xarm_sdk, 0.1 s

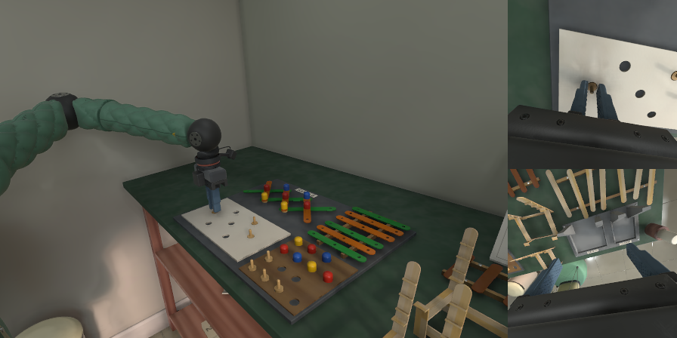R 679 -510 255, 0 0 -100, 0 -100 0, 110. L 625 303 33, 0 0 -100, 0 -100 0, 16. Base. Camera 309 -445 422, 49 80 -34, 83 -55 -9
right.set_servo_cartesian([679.0, -510.4, 254.8, -179.9, 0.1, 0.0])
right.set_gripper_position(850)
left.set_servo_cartesian([625.0, 303.5, 33.2, 180.0, -0.1, 0.0])
left.set_gripper_position(127)
base.move(0.0, 0.0, 0.0)

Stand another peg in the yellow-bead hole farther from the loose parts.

left.set_servo_cartesian([624.6, 300.0, 51.8, 179.9, -0.1, 0.0])
